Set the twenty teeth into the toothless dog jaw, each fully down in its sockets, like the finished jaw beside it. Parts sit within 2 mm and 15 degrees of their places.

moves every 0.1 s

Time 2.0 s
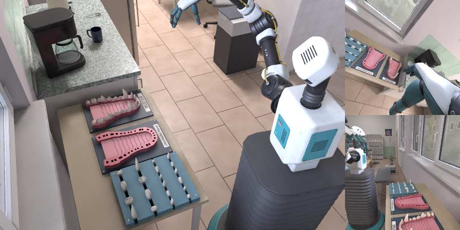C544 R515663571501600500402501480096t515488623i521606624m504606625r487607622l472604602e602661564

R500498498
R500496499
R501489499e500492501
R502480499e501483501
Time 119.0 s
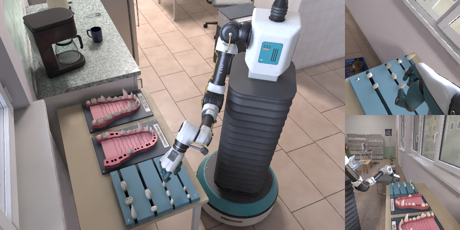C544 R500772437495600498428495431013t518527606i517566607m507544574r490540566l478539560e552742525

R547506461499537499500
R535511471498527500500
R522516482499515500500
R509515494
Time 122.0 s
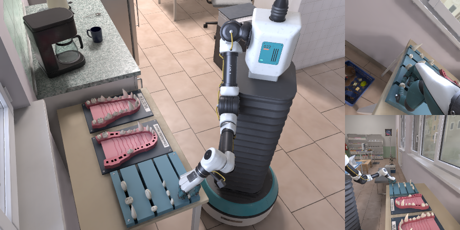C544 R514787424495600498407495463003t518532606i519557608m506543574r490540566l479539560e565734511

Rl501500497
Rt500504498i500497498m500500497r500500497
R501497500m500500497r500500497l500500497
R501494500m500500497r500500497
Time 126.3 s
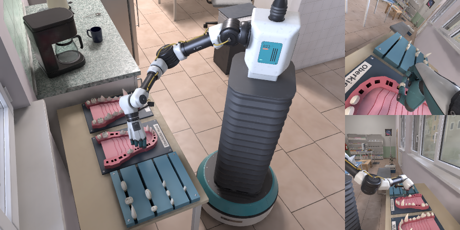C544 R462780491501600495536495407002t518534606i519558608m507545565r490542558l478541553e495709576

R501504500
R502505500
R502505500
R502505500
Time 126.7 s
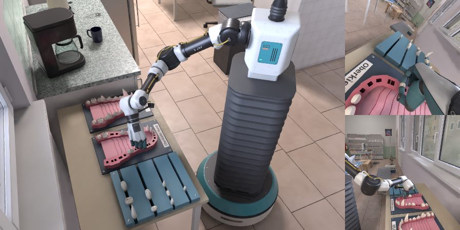C544 R462783491501600495536495407002t517534606i519558608m507545565r490542558l478541553e496711575

R501505499
R502505499
R502503499
hold
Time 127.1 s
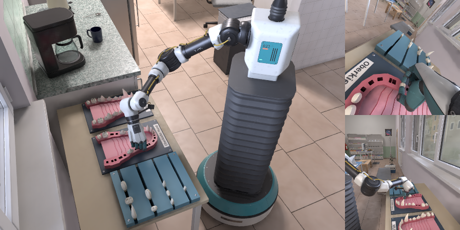C544 R462785491501600495536495407002t517534606i519557608m507545565r490542558l478541553e497713574

hold
Rt500502500i500497499
R501498499t500501500i500499500
Rt500498500i500502500
R501497499t500496500i500504500
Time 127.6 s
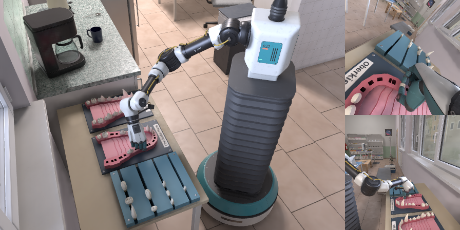C544 R462785491501600495536495407003t517533607i519558608m507545565r490542558l478541553e497713574

R502495500t500496501i500504500
R502491500t500497500
R502481499500501500500t500500499i500503500m500500502r500499502l500499501
R505472495500504500500t500498499i499505499m500499505l501498503
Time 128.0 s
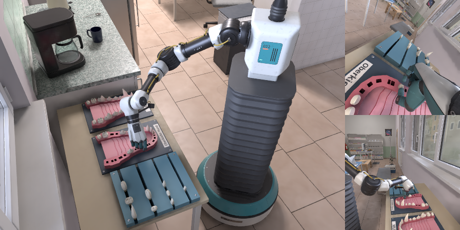C544 R462782491501600495536495407010t517529607i518562608m507545566r490542558l478541553e496710575

R513474487500511501500i499504500m500500506
R523483478500519502500i499503500m500500505r500500502l501499503
R529492471500523502500m500500504
R530495468499524502500r500500502l500500502
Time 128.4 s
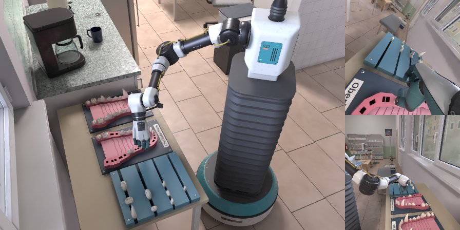C544 R468775484498600496516496401013t517527606i517567608m507544573r490541561l479539557e496709580

R530497466499526502500r500500502l500500502
R530498466499527502500r500500502
R531498464500529503500r500500502l500500502
R532498462500530503500r500500502
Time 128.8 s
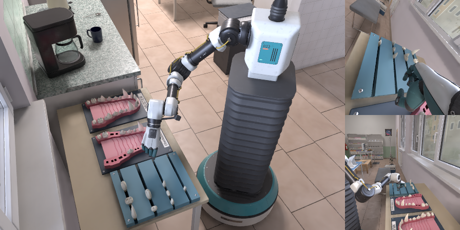C544 R479775471495600496481495402013t517527606i517567608m507544574r490541564l479539559e513731571

R535498460501532503500
R535499460502532503500r500499501
R537500458502534503500r500499501
R539500455503535503500
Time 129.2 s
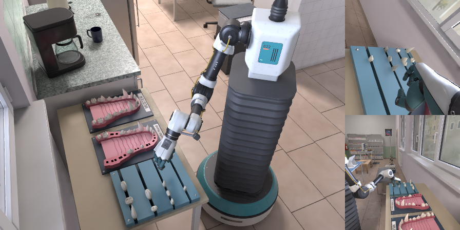C544 R492774455491600501442495419013t517527606i517567608m507544574r490540566l478539560e542746545

R541500453503537503500
R541500453504537503500
R536503459503531503500
R527508471502520502500
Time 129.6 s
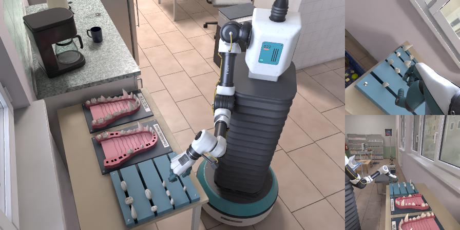C544 R507775437490599509411496454013t517527606i517567608m507544574r490540566l478539560e562739518

R515512485501510501500
R507509494
hold
R502500500
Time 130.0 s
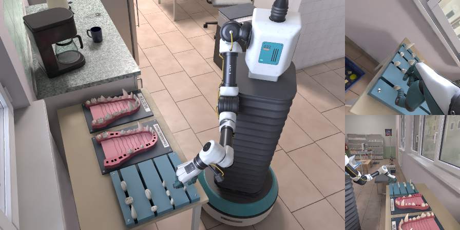C544 R511779433490599511408495462013t517527606i517567608m507544574r490540566l478539560e565736513

hold
hold
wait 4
R500498501
hold
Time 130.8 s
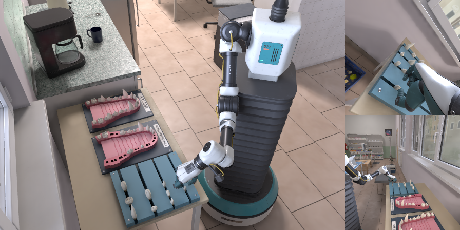C544 R511779433490599511408495462013t517527606i517567608m507544574r490540566l478539560e565736513

hold
R501498501
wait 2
R502507502500501501500t500501500i500499500
R502515502t500503499i500497499m500500499r500501498l500501498
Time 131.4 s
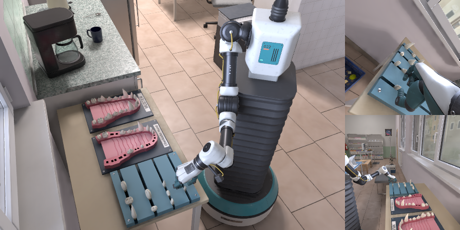C544 R511781433490599512407495462013t517527606i517566608m507544574r490540566l478539560e565736513

R502518502t500501500i500499500m500500501r499500500l501500500
R501513501t500503499i500497499m500500499r500500499l501500499
R501507500t500503501i500496501m500500501r500500501l500500501
R501503500t500503501
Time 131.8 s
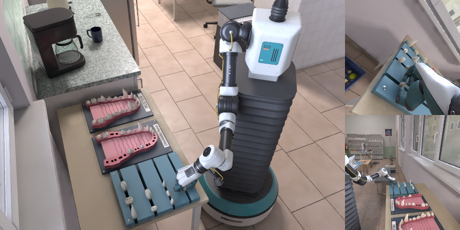C544 R511786433490599512407495463007t518531606i518562608m507544574r490540565l479539559e564736513

Rt500503501i500496501
R501499501t500503500i501495500
R501499501i501494500
Rt500500499i501494500
